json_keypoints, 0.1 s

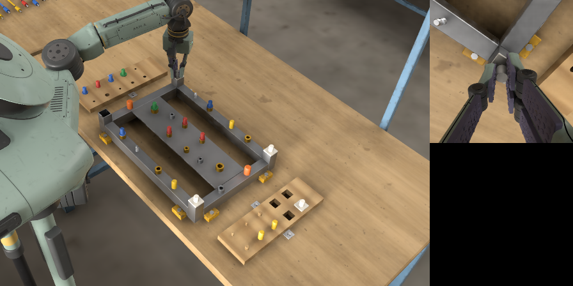R 784 164 92, 1 0 -100, -49 87 0, 11. Base. Camera -139 -736 1146, 54 42 -73, 67 -74 6
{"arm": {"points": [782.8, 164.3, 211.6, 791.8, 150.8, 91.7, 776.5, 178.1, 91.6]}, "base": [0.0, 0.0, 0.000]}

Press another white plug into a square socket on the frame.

{"arm": {"points": [785.2, 166.4, 204.6, 790.0, 157.7, 84.6, 780.3, 175.2, 84.6]}, "base": [0.1, 0.0, 0.000]}
